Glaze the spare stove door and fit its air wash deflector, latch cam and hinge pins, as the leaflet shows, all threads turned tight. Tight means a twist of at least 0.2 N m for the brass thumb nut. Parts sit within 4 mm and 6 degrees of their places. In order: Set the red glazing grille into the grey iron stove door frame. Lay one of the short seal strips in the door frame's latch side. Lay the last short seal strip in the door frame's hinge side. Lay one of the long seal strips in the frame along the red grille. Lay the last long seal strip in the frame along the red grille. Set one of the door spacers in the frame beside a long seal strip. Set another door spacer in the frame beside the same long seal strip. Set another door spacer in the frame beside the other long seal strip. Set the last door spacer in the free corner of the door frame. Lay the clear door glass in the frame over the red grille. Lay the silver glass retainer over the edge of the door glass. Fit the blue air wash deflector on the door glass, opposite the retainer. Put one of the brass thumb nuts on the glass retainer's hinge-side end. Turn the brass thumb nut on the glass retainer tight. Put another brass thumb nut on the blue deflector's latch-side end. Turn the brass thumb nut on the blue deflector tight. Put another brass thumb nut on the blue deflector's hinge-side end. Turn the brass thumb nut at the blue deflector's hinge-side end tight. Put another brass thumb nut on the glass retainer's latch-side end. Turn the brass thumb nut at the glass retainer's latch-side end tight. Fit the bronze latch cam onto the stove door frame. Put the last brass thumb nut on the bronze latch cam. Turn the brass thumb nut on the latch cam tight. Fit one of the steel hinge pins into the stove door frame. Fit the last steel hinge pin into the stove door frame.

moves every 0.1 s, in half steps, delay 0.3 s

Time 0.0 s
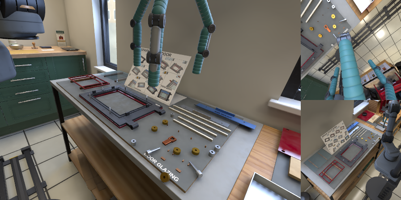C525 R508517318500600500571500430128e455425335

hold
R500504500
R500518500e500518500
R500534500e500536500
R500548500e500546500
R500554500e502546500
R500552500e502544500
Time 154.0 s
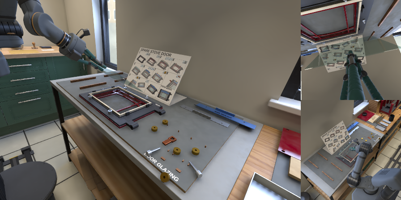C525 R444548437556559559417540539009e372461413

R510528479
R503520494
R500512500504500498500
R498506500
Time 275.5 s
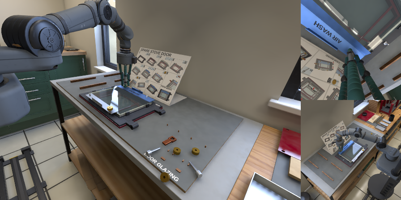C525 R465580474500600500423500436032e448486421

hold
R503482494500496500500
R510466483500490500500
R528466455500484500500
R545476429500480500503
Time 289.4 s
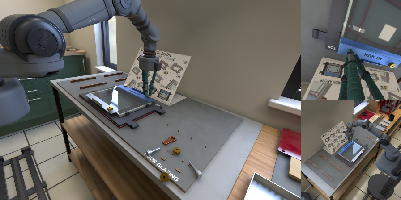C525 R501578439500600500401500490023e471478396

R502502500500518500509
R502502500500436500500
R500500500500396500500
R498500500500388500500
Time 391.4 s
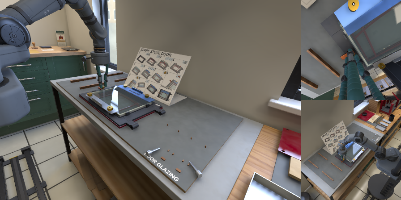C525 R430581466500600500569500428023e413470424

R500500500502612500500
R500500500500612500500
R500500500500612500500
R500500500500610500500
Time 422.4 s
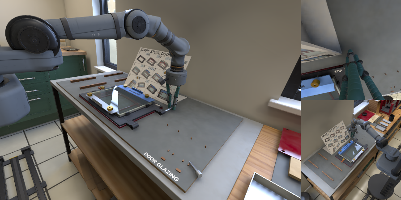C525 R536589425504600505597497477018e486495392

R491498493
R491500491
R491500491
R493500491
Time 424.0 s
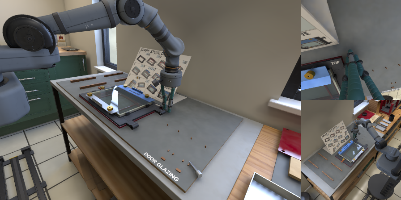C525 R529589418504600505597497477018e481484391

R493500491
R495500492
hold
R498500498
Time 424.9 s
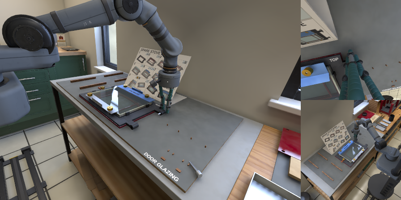C525 R527589416505600505597497477018e480482390

hold
hold
hold
R498484498500508500500
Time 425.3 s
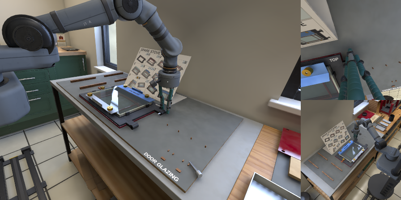C525 R527589416505600505597497477025e480482390

R500464496500518502500
R500442484498534502500
R505432467498546502506
R508446443500554504500
R514468418500558504500
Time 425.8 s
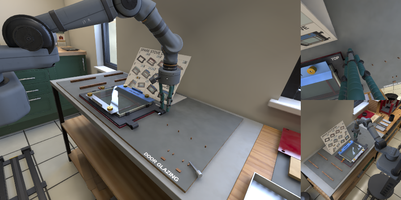C525 R527582414505600504593497463026e479478389

R518486402498556504500
R518496398498554504500
R518500398498552504500
R517500396498552504500
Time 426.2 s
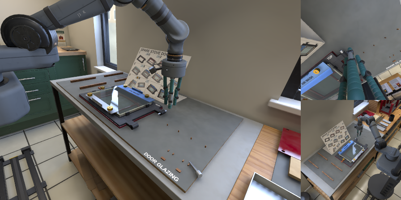C525 R529574401504600503574499433032e478472382

R517500396500552504500
R517502396500556504500
R516500398498558504500
R518500398498560502500
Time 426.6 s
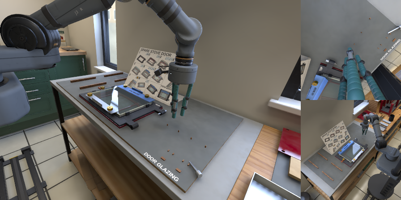C525 R534573376502600501538500407032e482470367

R517500396496556500500e511512447
R517500396496552496500
R518500398493554495500
R518500398491558495500
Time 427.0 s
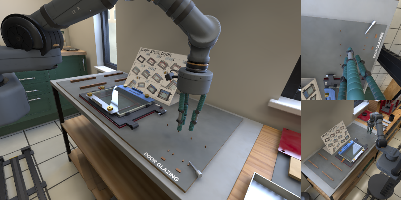C525 R538573354500600500495500400032e486472355

R518502398491560495500
R516506404493558495500
R513520428495544494500
R508536457496526496500
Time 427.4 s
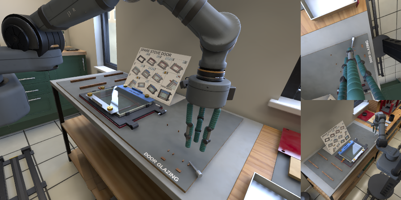C525 R542574332502600494454496411032e488475344

R504534483
R502526496
R500516500500500500500
R500510500
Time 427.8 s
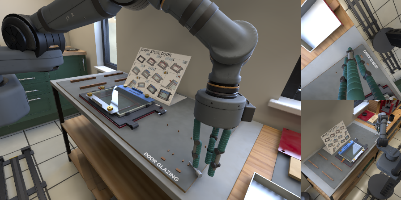C525 R544579321503600491435495424032e491480339

hold
hold
hold
hold
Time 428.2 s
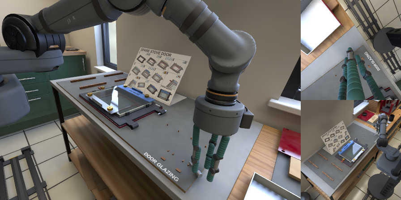C525 R544582321503600491435495424032e491481339

hold
R500514504498504498500
R501528508498506498500
R501534506
R502530500
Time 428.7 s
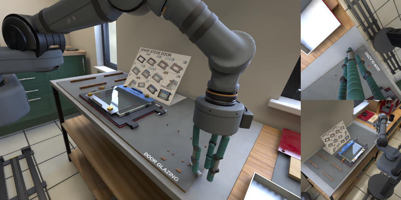C525 R544582321503600491435495424032e491482339

R500520498
hold
R500500502500500500500
R500500502500500500468
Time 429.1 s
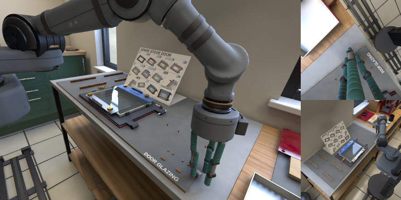C525 R544589322503599490433495426032e492486339

hold
hold
hold
hold
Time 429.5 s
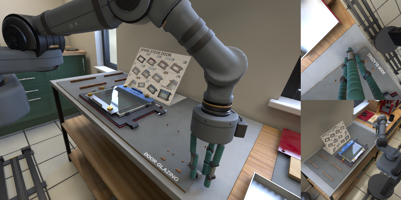C525 R544589322503599490433495426031e493486339

hold
hold
hold
hold
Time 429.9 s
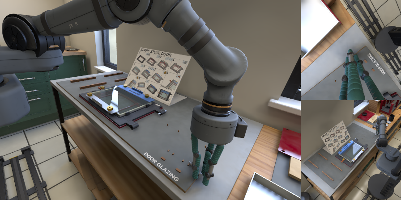C525 R544589322503599490433495426019e492486339

hold
R500482500500490502500
R498464504500476502500
R491446515502460502500
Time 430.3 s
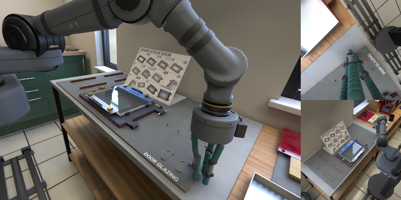C525 R544589322503599490433495426018e492486339

R483440530502446504500
R473452551503440506500
R465472572503438506500
R457488587503438506500
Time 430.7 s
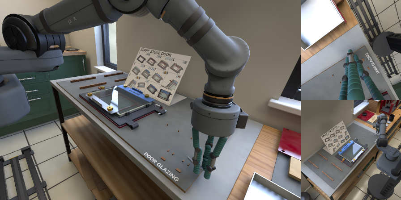C525 R543581324505600492451495413018e489477341

R453496591503440506500
R453500591503440506500
R453500591503438506500
R455500589503438506500e471488551
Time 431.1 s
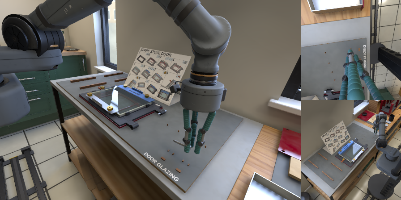C525 R535575340504600495496496400018e482469351

R455500587503438506500
R456500581503440506500
R460500577502442504500
R460500581502444504500
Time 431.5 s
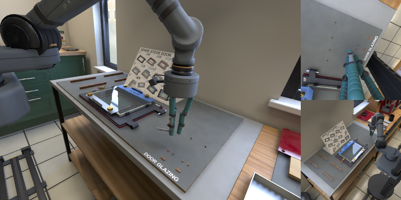C525 R525575359502600498541497409018e476465361

R455500587500444502500
R455500587500442500500
R458502581500440500500
R467516566500448502500
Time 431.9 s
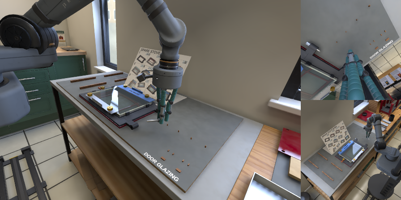C525 R515575376500600500575500434018e471463371

R477534549502460502500
R489548527502478502500
R495552509
R498542500
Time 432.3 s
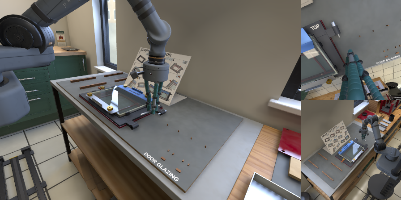C525 R507578392500600499595500470018e467463380

R500526498
R500514500
R500508500
hold
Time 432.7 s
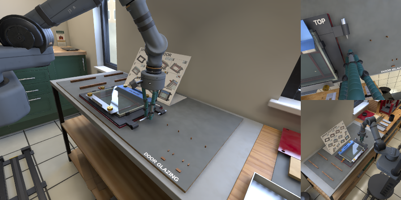C525 R506587394499600500597501476018e471469382

hold
R500500500
hold
hold
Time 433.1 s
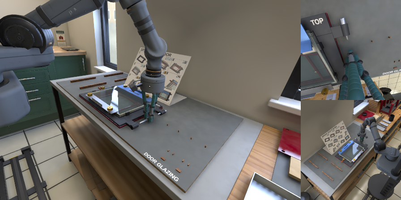C525 R506589394500600500597500476018e471469382

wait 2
R500500498500500498500
R495500494502502498500
R493498493
R491498493
R493500493
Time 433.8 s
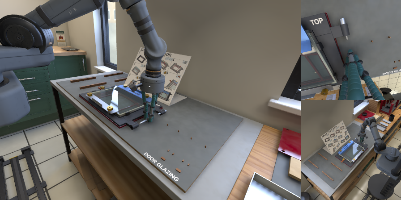C525 R506589394501600501597500475018e471469382

R493500493
R493500493
R491500493
R491500491
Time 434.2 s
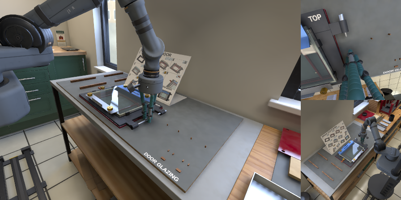C525 R504589392501600501597500475018e470468381

R493500491
R493500491
R493500493
R491500493
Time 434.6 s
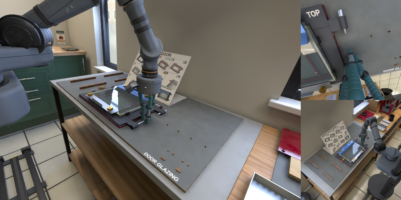C525 R502589390501600501597500475018e470467380

R491500493
R493500493
R493500493
R493500491
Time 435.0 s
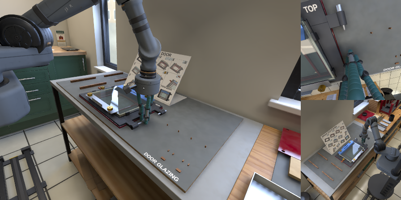C525 R501589389501600501597500475018e469466379

R493500491
R491500493
R491500493
R493500493
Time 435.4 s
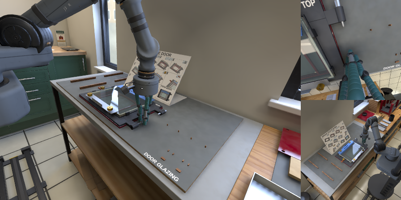C525 R499589387501600501597500475018e468466378

R493500493
R493500493
R493500493
R493500493
